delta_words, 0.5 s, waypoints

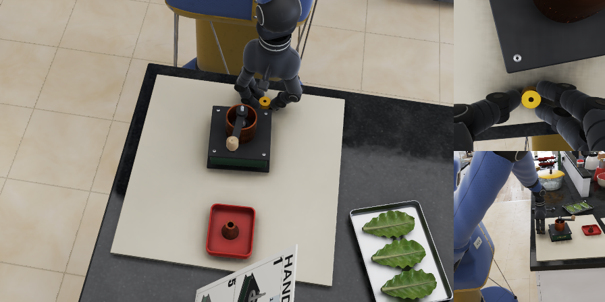R 103 1089 780, -1 100 0, -95 -1 32, 17, tips 0 -21 176, 15 18 178, -15 18 178. Camera 1122, 2 86 51, 100 -2 0

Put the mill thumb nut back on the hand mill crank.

R right 1 up 1 tipaway 0 close 17t500510496i500490497m500491497
